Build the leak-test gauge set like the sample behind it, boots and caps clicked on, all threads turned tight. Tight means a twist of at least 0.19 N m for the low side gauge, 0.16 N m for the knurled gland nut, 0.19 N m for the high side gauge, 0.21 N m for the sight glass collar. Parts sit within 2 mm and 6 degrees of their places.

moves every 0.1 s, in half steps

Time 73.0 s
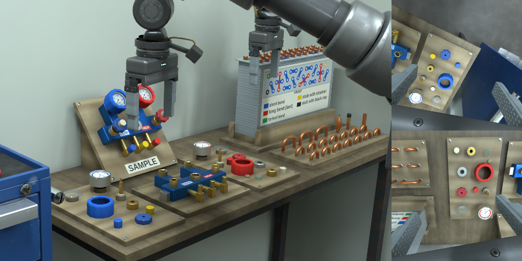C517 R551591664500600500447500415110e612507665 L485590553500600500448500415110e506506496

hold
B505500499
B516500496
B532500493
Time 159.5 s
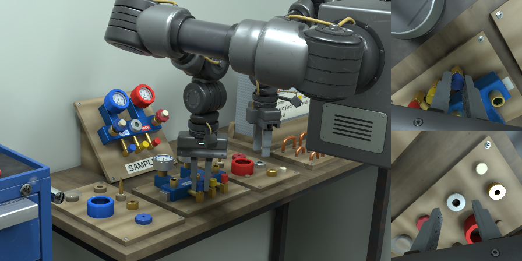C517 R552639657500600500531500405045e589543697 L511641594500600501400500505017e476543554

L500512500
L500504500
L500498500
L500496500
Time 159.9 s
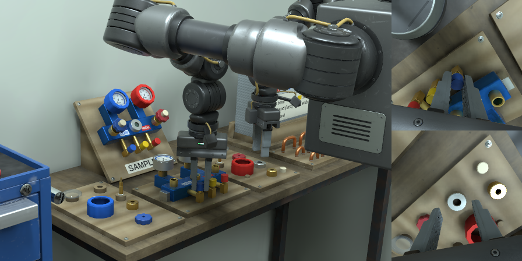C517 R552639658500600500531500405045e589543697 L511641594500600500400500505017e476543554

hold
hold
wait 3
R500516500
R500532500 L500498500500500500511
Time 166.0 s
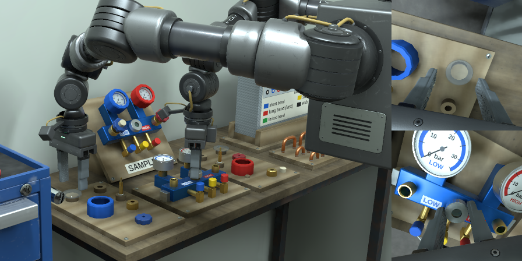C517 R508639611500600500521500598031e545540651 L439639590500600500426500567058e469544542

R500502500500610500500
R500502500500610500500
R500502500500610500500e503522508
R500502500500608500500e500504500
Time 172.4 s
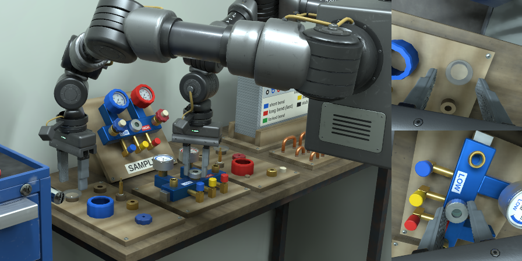C517 R508639611500600500405500531031e545537649 L439640590500600500426500567058e469544542

R500500500500616500500
R500500500500616500500
R500500500500618500500
R500500500498616501500
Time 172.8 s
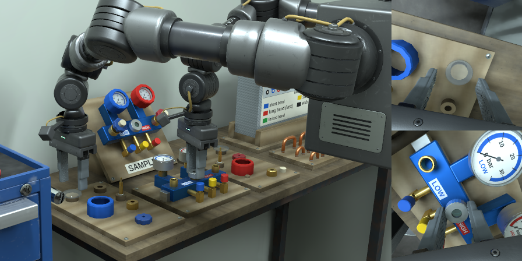C517 R508639611500600500459500591031e545544652 L439639590500600500426500567058e469544542

R500500500498616501500e503506508
R500500500500616500500
R500500500500616500500e499492498
R500500500500616500500
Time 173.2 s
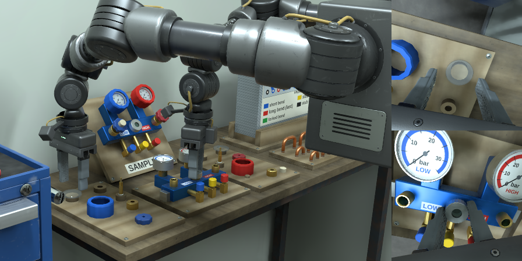C517 R508639611500600500539500592031e545545653 L439640590500600500426500567058e469543542

R500500500500616500500e500498500
R500500500500616500500e500502500
R500500500500616500500e499492498
R500500500500616500500
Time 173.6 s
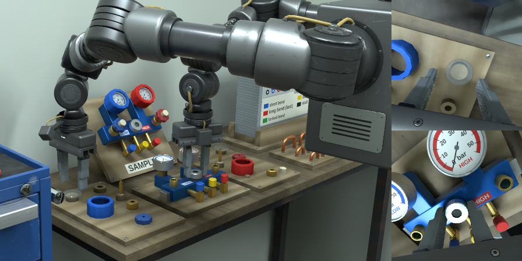C517 R508639611500600500594500534031e545545653 L439639590500600500426500567058e469544542

R500500500500616500500e500498500
R500500500500616500500e499500503
R500500500500618500500e499492498
R500500500500618500500
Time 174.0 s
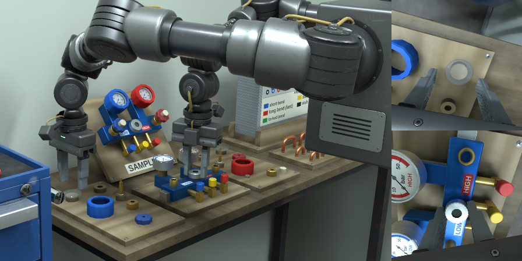C517 R508639611500600500588500453031e545545653 L439639590500600500426500567058e469543542

R500500500500616500500e500498500
R500500500500616500500e500500500
R500500500500616500500e499490498
R500500500500616500500
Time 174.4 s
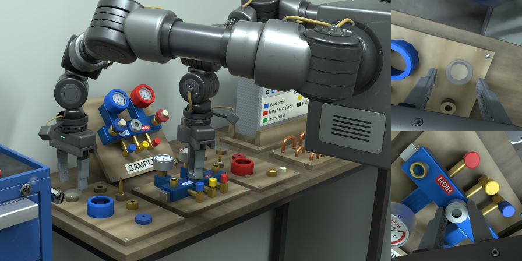C517 R508639611500600500525500403031e545545652 L439639590500600500426500567058e469544542

R500500500500610500500e500512504
R500500500500572500500
hold
hold
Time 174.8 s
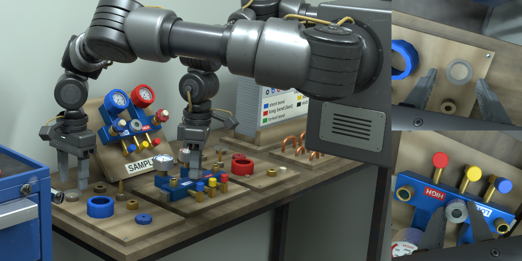C517 R508639611500600500484500401031e546547653 L439640590500600500426500567058e469543542

hold
R500500500500500500510
R500500500500500500508
hold
hold
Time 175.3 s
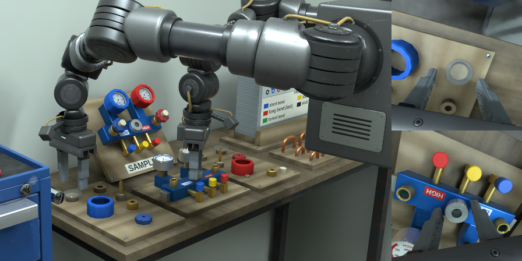C517 R508639611500600500483500401039e546547653 L439640590500600500426500567058e469543542

R502500499500476500500
R502500499500432500500
R501498502500396500500
R500498500500384500500e497468492
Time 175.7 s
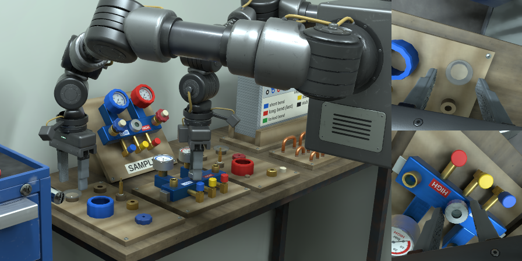C517 R508639611500600500524500403039e545545652 L439640590500600500426500567058e469543542

R500500500500384500500
R500500500500384500500
R500500500500384500500e496468483
R501498502500384500500
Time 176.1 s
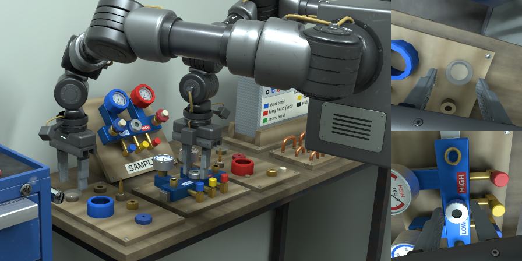C517 R508639611500600500588500452039e545538650 L439640590500600500426500567058e469544542

R502498499500384500500
R502498499500384500500
R500500500500384500500
R500500500500384500500e499486491
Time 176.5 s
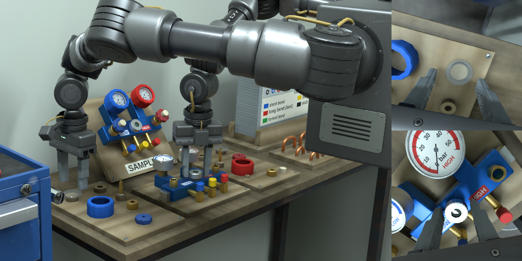C517 R508639611500600500595500532039e544533646 L439639590500600500426500567058e469544542

R500500500500384500500e500500500
R500500500500384500500e500506504
R500500500500384500500e500504504
R500500500500384500500e500504504
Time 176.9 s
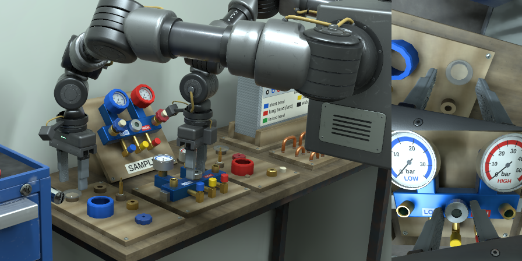C517 R508639611500600500540500592039e544533646 L439639590500600500426500567058e469544542

R500500500500384500500
R500500500500384500500e501500502
R500498500500384500500e501500502
R501500502500384500500e501500502
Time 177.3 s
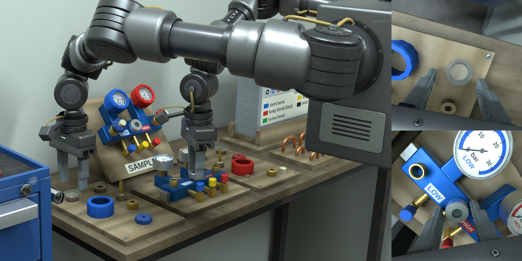C517 R508639611500600500459500591039e544533647 L439640589500600500426500567058e469544542

R500498500500384500500e500498500
R502500499500384500500
R500500500500384500500e499502498
R500500500500384500500e500502500
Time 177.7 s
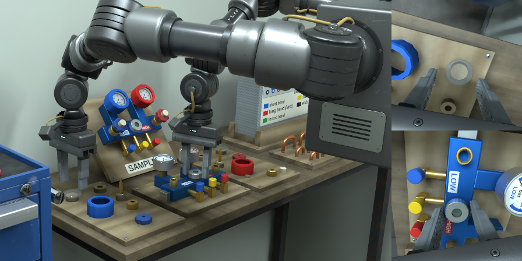C517 R508639611500600500405500531039e544532646 L439639590500600500426500567058e469544542

R500500500499384498500e500508504
R501500502500384500500
R500500500500408500500
R500498500500452500500
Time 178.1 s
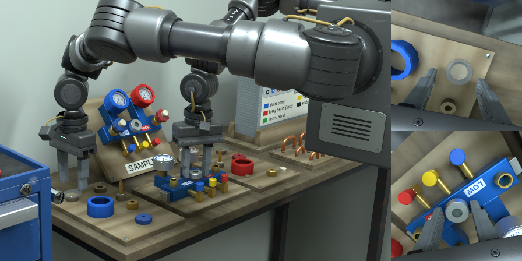C517 R508639612500600500410500456039e544531645 L439639590500600500426500567058e469544542

R500500500500486500500
hold
R500500500500500500483
hold
